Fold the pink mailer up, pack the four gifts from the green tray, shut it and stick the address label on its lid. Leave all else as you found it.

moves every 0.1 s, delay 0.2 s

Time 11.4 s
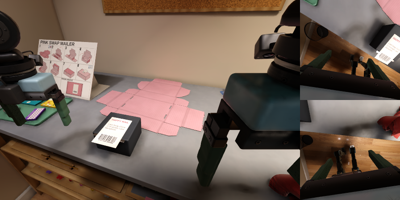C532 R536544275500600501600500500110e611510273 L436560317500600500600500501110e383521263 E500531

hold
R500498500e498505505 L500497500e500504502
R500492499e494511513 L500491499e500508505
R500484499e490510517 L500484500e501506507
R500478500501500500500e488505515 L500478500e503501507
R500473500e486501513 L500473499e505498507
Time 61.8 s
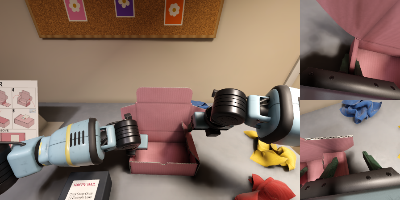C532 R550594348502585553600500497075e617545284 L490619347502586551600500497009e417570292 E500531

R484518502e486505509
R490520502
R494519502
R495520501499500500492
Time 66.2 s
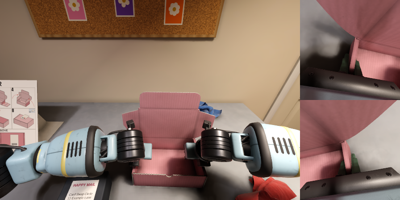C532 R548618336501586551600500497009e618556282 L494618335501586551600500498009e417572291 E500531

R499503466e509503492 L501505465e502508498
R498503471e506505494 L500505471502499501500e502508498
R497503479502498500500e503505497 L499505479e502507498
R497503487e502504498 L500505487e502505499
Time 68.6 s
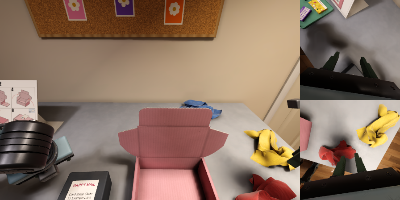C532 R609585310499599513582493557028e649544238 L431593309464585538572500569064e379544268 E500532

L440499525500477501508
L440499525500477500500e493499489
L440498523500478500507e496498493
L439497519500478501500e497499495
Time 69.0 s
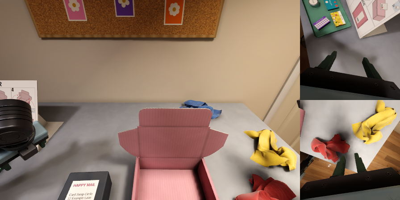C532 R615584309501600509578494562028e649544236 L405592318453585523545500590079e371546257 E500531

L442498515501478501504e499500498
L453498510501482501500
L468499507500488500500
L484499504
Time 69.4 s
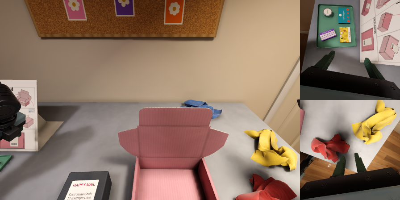C532 R615583309502600509578493562028e649544236 L378591326448585505510500599090e370545255 E500531

L495499502501499501500
L500500501501500501500
hold
hold
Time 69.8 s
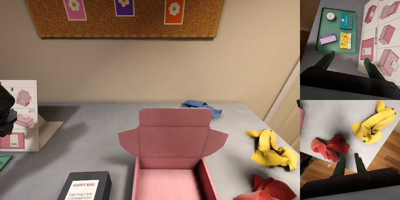C532 R615583309502600509578493562028e649544236 L373591327447585503506500600090e370545255 E500532

hold
hold
L500499499
hold
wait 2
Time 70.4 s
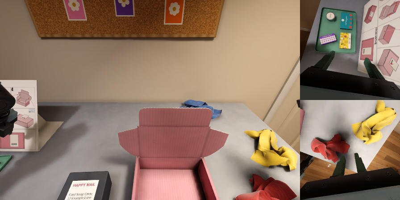C532 R615583309502600509578493562028e649544237 L373591326447585503506500600090e370545255 E500531

B500500505
B500500519
L500500500 B500500537
R500499500 B500500551
B500500555
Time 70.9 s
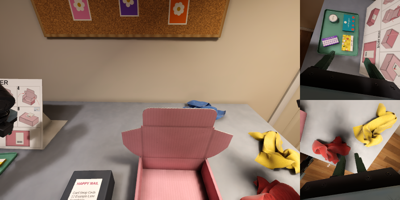C532 R615583309502600509578493562028e650544234 L373590326447585503506500600090e370545257 E500531

B500500550
B500500536
B500500517
hold
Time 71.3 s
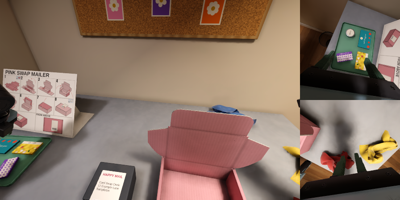C532 R615583309502600508578493562028e650544234 L373591327447585503506500600090e371545257 E500532

hold
hold
hold
hold
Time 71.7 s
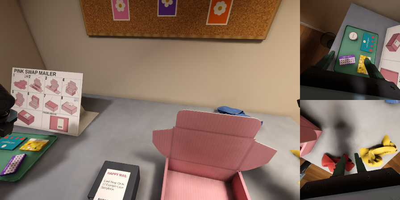C532 R615583309502600509578493562028e649544237 L373590327447585503506500600090e369545255 E500531

E506506
E525526
E546548
E557559
E547548
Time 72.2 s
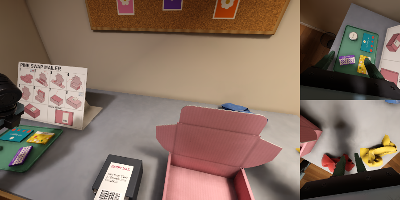C535 R619582304502600508581493558028e649543229 L379589334447585506511500599090e371544262 E503535

hold
hold
hold
hold
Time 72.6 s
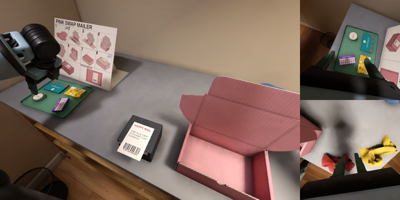C546 R631578283504600508591493542028e647539204 L400586357449585516529500596090e380540288 E514546

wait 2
L492506517499501498497
L483511534499501496494
L478515545498502494500
L477516548498502494497
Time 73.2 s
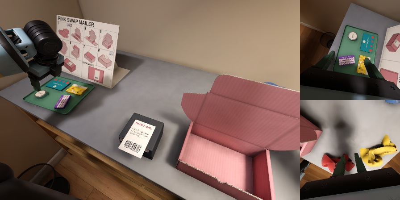C546 R631578282504600508591493541028e646539203 L400586361450585516531500595087e381541290 E514546

L479517543499502495500
L482516538499502495500
L485517531499502496500
L490520520500502498500
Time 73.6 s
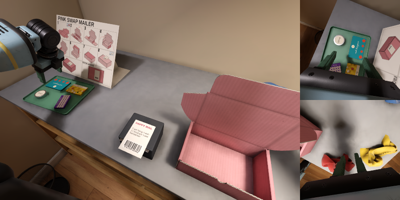C546 R631578282504600508591493541028e646539203 L391593379458590514532501595081e390543298 E514546

L495520509
L498512503
L500503501
hold
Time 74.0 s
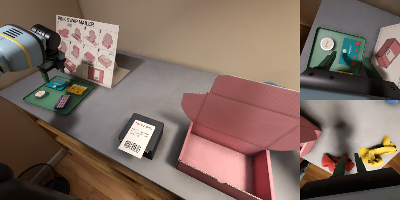C546 R631578282504600508591493541028e646539203 L386602389462592514534500594081e399547304 E514546

hold
L501513500e501502500
L503525500
L502525500
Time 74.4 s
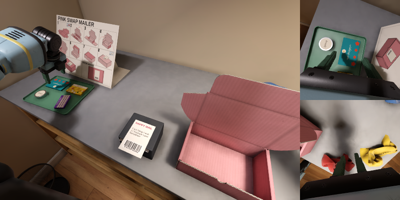C546 R631578282504600508591493541028e646539203 L386602389462591514535500594081e399548305 E514546

L501517500
L500510500
L500507500500500500497
L500504500
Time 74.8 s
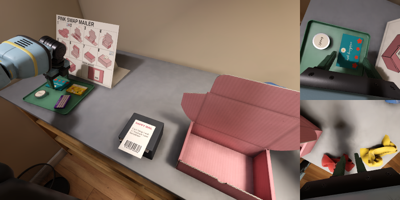C546 R631578282504600508591493541028e646539203 L387612389462591514535500594081e400551305 E514546

L500502500500500500497
hold
L500500500500500500497
hold
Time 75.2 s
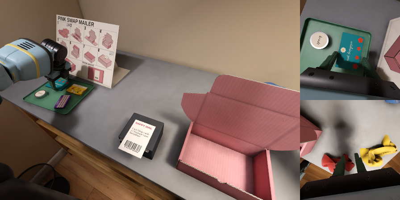C546 R631578282504600508591493541028e646539203 L387613389462591514535500594075e401552305 E514546

L500500500500500500497
hold
L500500500500500500497
hold
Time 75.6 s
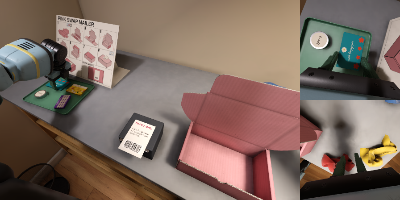C546 R631578282504600508591493541028e646539203 L387613389462591514535500594069e401552305 E514546

L500500500500500500497
L500500500500500500497
L500499500500500500497
L500500500500500500497
L500500500500500500497
L500500500500500500497
L500497500500500500497
L500487500500500500497
L500473500500500500497
L504455498500500500497
